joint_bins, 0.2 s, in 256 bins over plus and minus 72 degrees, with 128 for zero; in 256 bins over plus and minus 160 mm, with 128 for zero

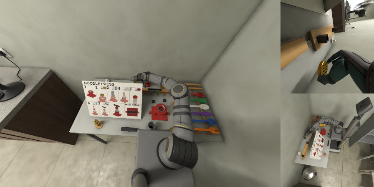R joints 15 78 59 66 -46 19 -71, 654 246 68, 57 -1 -82, 4 100 1, 28, tips 12 12 104, 13 66 105, 5 38 53. Torso joints 574. Base. Head 3 54. Camera 14 163 737, 59 3 -81, 5 -100 0

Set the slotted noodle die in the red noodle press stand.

142 121 133 147 124 127 129 40 128 128 128 128 128 128 128 128 128 128 128 128 128 128 128
